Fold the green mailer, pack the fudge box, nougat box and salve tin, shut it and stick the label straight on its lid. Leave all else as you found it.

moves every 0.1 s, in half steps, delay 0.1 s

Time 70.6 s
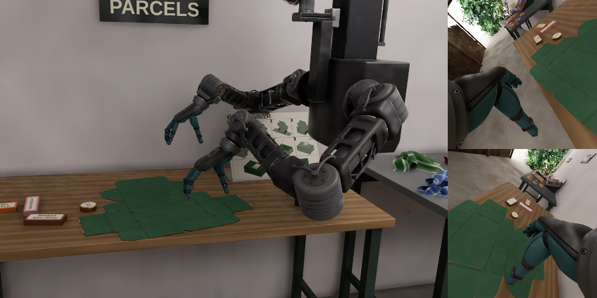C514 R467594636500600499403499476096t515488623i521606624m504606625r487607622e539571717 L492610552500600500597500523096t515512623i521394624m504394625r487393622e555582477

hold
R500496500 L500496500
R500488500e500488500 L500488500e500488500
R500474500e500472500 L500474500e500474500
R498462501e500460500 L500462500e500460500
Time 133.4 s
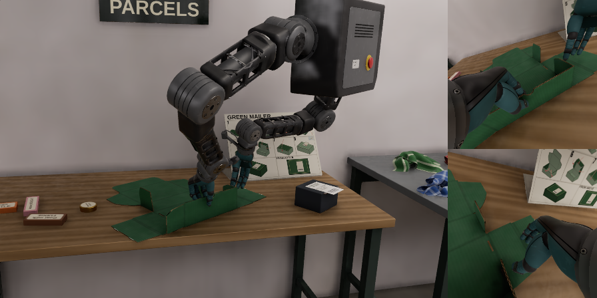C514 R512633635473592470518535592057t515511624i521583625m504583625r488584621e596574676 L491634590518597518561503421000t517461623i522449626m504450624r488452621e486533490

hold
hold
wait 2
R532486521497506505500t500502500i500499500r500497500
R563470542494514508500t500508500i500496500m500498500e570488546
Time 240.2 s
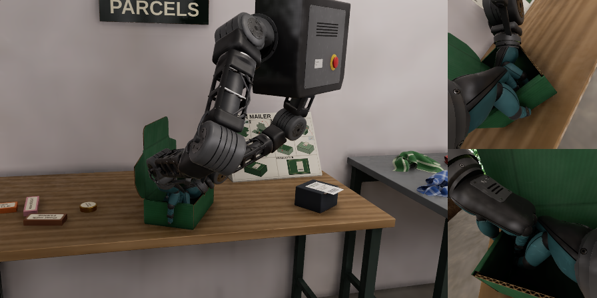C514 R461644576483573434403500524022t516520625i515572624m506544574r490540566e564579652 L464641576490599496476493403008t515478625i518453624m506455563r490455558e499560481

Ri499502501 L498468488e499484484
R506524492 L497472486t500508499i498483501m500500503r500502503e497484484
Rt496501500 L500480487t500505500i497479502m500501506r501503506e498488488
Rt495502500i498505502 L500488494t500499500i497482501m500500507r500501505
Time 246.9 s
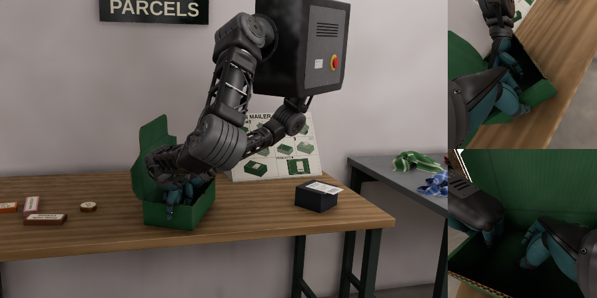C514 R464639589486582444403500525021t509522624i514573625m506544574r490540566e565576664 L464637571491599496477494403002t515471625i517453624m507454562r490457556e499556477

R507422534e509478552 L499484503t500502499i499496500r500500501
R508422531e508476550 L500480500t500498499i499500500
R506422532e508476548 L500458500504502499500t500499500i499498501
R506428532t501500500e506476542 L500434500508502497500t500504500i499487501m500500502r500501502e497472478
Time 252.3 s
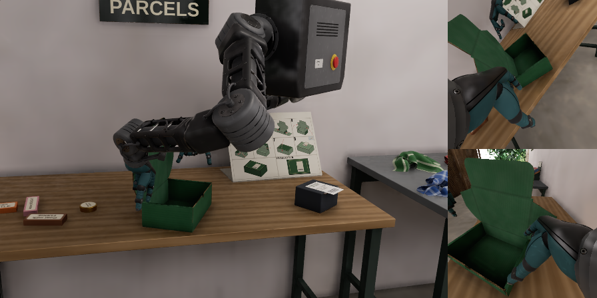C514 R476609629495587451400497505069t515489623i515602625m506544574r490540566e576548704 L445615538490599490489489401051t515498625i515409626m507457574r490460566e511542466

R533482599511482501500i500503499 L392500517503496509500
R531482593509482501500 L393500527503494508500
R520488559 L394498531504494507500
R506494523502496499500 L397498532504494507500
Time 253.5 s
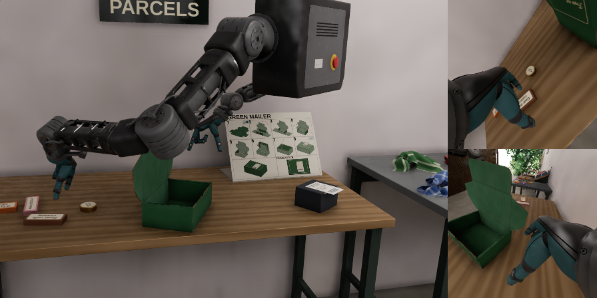C514 R484604652500591458401496490071t515488623i515605624m506544574r490540566e584530714 L381615560477597497501497400051t515499625i515409626m507457574r490460566e466554494

L419500573503494508500
R500500500 L427498573503496508500
L454498547502498506500
L485500518
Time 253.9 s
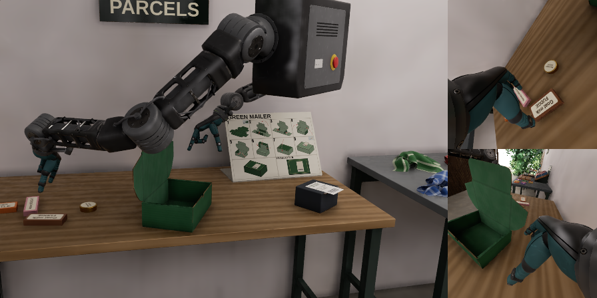C514 R484604652500591458401496490071t515488623i515605624m506544574r490540566e584530714 L364615575472596498505500400051t515499625i515409626m507457574r490460566e455556513

L499502498
hold
hold
hold
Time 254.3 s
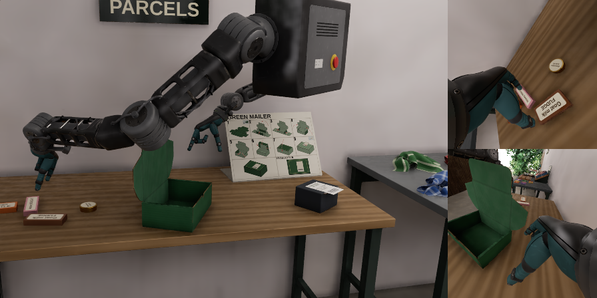C514 R484604652501591458401496490071t515488623i515605624m506544574r490540566e584530714 L362615577471596498505500400051t515498625i515409626m507457574r490460566e454556515

hold
hold
hold
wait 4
L500536500
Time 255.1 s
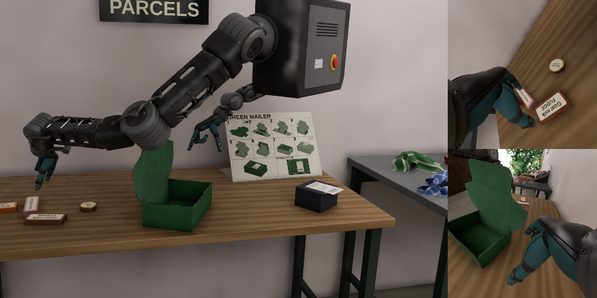C514 R484604652500591458401496490071t515488623i515605624m506544574r490540566e584530714 L362615577471596498505500400051t515498625i515409626m507457574r490460566e454556515

L500574500
L503594503
L501588502
L498582501
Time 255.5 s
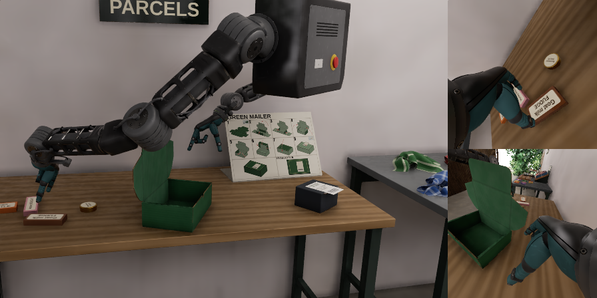C514 R484604652501591458401496490071t515488623i515605624m506544574r490540566e584530714 L362627577471596499505500400051t515498625i515409626m507457574r490460566e454558521

L498576501t500496500i500504500
L501558502
L502538499t500496500i500504500
L499518498t500496500i500504500
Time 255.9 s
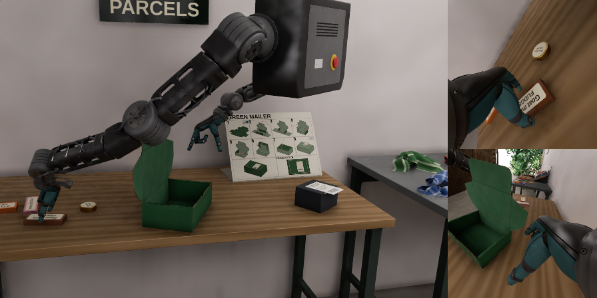C514 R484604652500591458401496490071t515488623i515605624m506544574r490540566e584530714 L362642578471596499505500400047t515496625i515412626m507457574r490460566e451557532

Lt500496500i500504500
Lt500496500i500504500
Lt500496500i500504500
Li500504500
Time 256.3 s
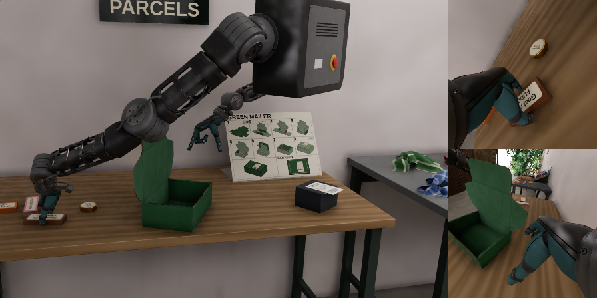C514 R484604652500591458401496490071t515488623i515605624m506544574r490540566e584530714 L362645578470596499505500400040t515492625i515416626m507457574r490460566e450556535

Lt500496500i500505500
L500500500i500505500
Lt500501500i500505500
Lt500494499i500507499m500500499
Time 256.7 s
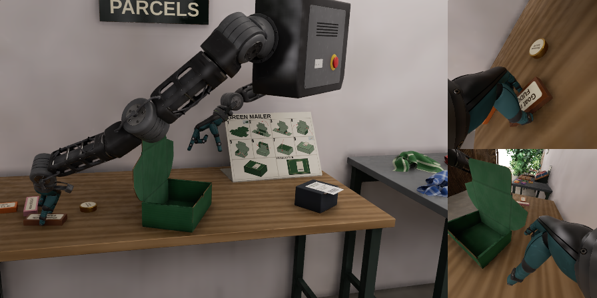C514 R484604652500591458401496490071t515488623i515605624m506544574r490540566e584530714 L362645577470596499505500400035t515489625i515421626m507457574r490460566e450556535

Lt500486499i501514498m500500497r500500497
L502500499t501478497i502519496
Lm500500497r500500497
Lt501477497i502521496m500500497r500500497
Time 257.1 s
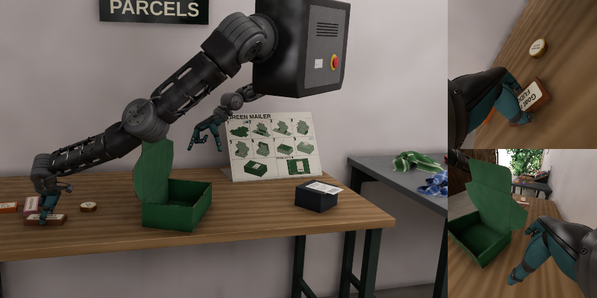C514 R484604652500591458401496490071t515488623i515605624m506544574r490540566e584530714 L362645577470596499505500400033t515488624i515423625m507456572r490460563e451557535

Lm500500497
Lm500500497r500500497
Lm500500497r500499497
hold
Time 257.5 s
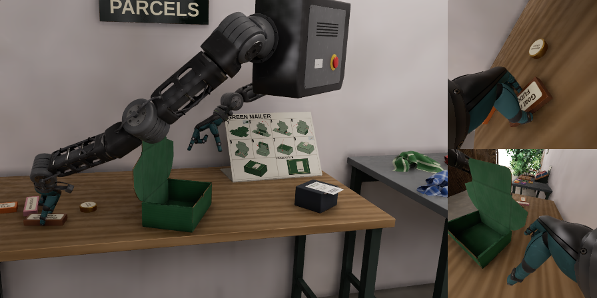C514 R484604652500591458401496490071t515488623i515605624m506544574r490540566e584530714 L362645577470596499505500400033t515488625i515423625m507456568r490459560e451557534

L498492501m500500497r500499497
L498472501
L498448501
L500426500502500499500m500499498r500499499
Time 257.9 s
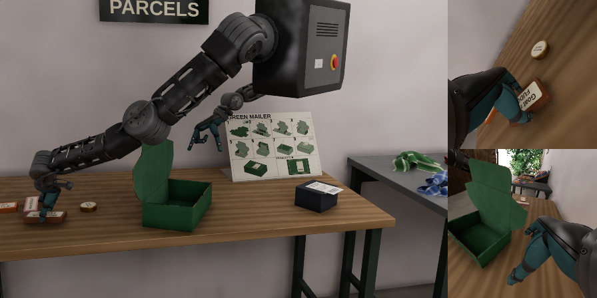C514 R484604652501591458401496490071t515488623i515605624m506544574r490540566e584530714 L362641577470596498505500400033t515488625i514423625m507456565r490458557e452557532

L500426500
L500454500
hold
hold
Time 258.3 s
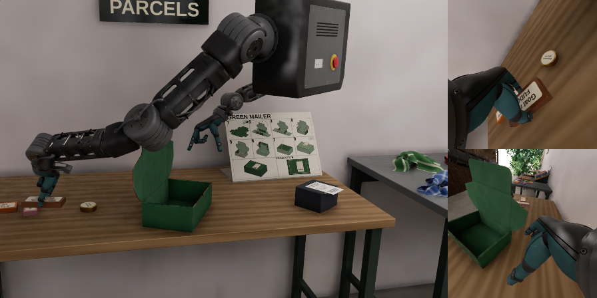C514 R484604652500591458401496490071t515488623i515605624m506544574r490540566e584530714 L362630577471596499505500400034t515488625i514423625m507455563r490457556e454558523

hold
hold
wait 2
L510458491
L522422476
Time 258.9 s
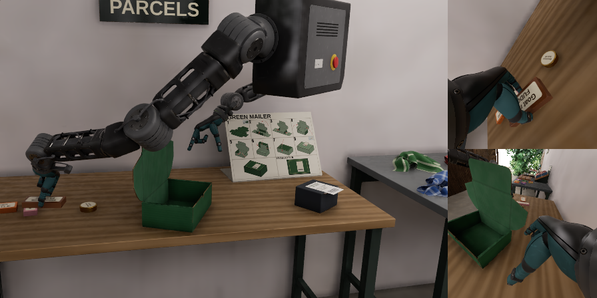C514 R484604652500591458401496490071t515488623i515605624m506544574r490540566e584530714 L363629577471596499505501400034t515488625i514423625m507455563r490457556e454558523

L541424451501502502500
L561454436500504500500
L577478428499506498500
L581488427499506498500
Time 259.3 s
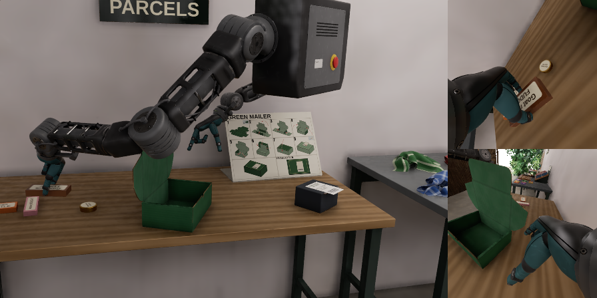C514 R484604652501591458401496490071t515488623i515605624m506544574r490540566e584530714 L372616567470595499504500400034t515488625i514423625m507455563r490457556e461558505

L585494432500506500500
L589496437
L594500446502504499500
L597500451501506497500
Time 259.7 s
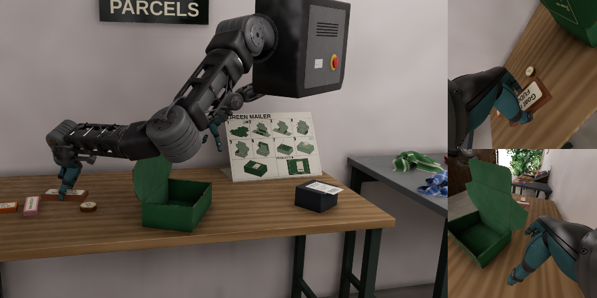C514 R484604652501591458401496490071t515488623i515605624m506544574r490540566e584530714 L390615553470595500500500400034t515488625i514423625m507455563r490457556e475554486

L601500456499506498500
L603500460
L604500463500504500500
L604500465
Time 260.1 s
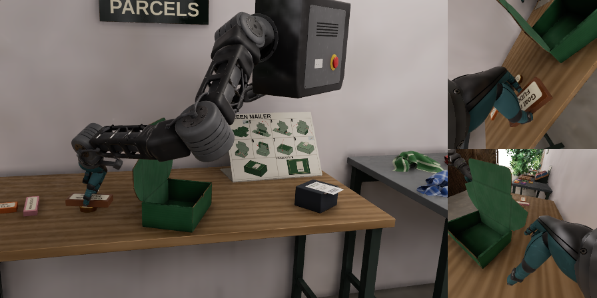C514 R484604652501591458401496490071t515488623i515605624m506544574r490540566e584530714 L411615544470595501497500400034t515488625i514423625m507455563r490457556e492549473

L604502470499506498500
L605502474499506498500
L606502482500506500500e613496503
L608502494500504500500e631520532
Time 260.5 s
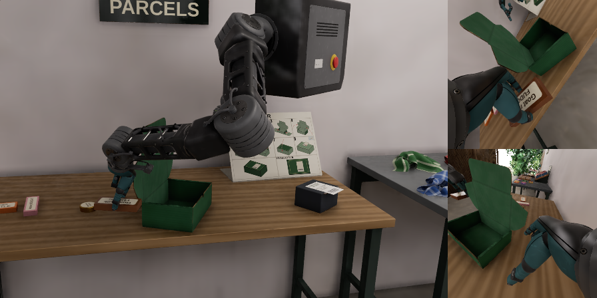C514 R484604652501591458401496490071t515488623i515605624m506544574r490540566e584530714 L433615538470595502493500400034t515488625i514423625m507455563r490457556e512545468

L605502518499506498500e625534553
L597502544499506498500e595520546
L577502567500506500500e554510530
L561502583500506500500e525514523
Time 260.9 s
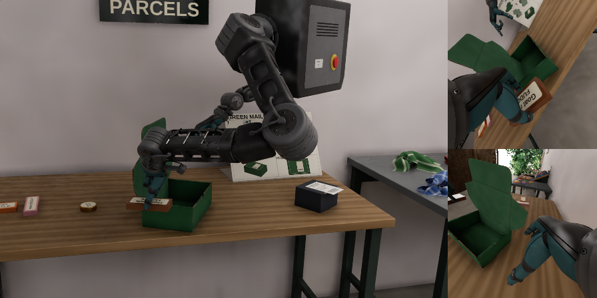C514 R484604652501591458401496490071t515488623i515605624m506544574r490540566e584530714 L454615543470595503490500401034t515488625i514423625m507455563r490457556e537549476

L543502597500506500500e501532529
L531502606502504499500e489546537
L521502609502504499500e482556546
L519502609499506498500t500478496i503521496e469556546
